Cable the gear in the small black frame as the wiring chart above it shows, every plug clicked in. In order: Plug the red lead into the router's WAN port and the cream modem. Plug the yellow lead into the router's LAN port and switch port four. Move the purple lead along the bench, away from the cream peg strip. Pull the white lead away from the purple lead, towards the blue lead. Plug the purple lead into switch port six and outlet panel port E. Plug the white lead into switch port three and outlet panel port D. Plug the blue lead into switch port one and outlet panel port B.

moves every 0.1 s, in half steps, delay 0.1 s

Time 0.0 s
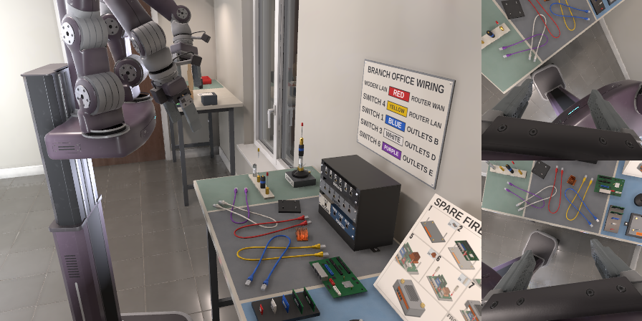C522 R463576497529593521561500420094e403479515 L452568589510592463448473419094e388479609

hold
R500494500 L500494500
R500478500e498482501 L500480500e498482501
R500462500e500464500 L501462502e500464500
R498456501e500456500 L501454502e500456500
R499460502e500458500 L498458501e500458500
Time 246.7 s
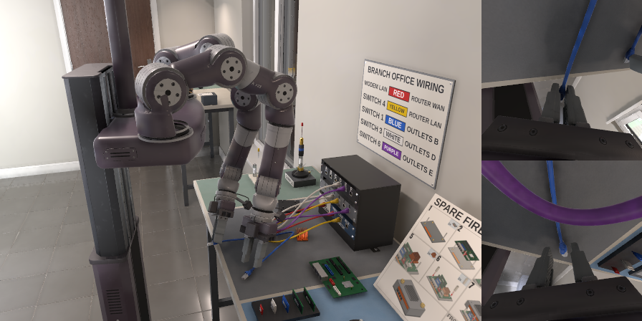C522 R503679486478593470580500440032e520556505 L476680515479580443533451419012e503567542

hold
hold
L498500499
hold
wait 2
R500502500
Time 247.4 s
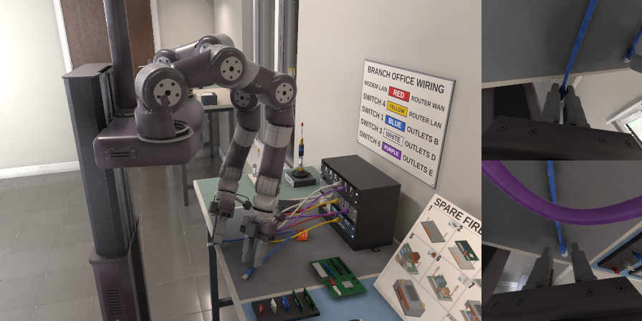C522 R503679486478593471580500440032e520556505 L475680515479580443533451419012e503567541

R499506498
R497508497
R495510497500498500500
R498510499
R498510499
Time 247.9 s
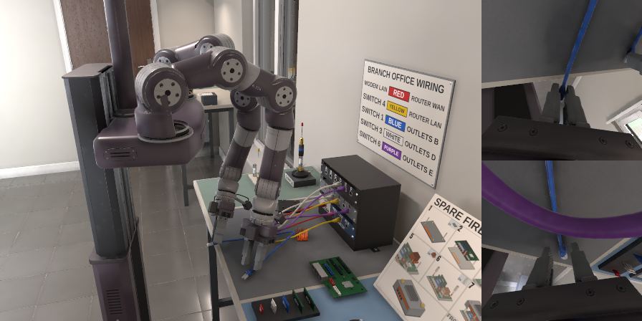C522 R503681485478593470580500440032e520558504 L475680515479580443533451419012e503567541

R497510497
R497508497
R497504497
R495502495
R493502496
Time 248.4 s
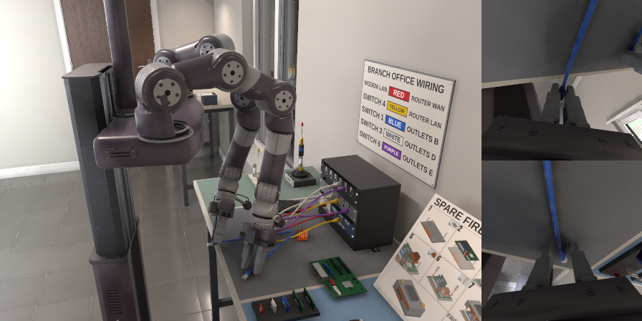C522 R503683485478593470580500441032e520561503 L475680515479580443533451419012e503567541

R493504496
R495504495
R495504495
R495504495
R493502496
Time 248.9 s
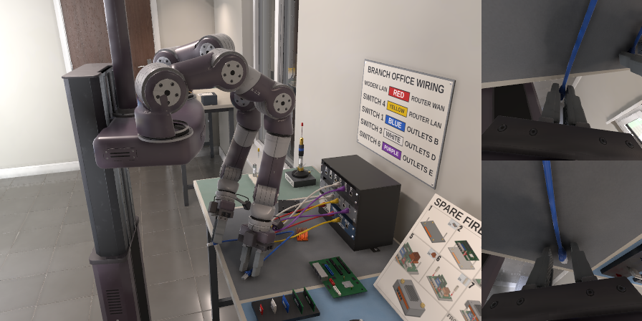C522 R502685483478593470580500440032e519562502 L475680515479580443533451419012e503567541

R493502496
R500498500
R501498502
hold
hold
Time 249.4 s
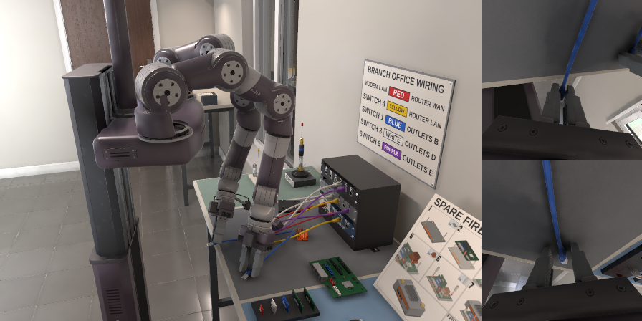C522 R502685483478593470580500440032e519562502 L475680515479580443533451419012e503567541

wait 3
R498498499500498500468
hold
R498498501
hold
R498496501
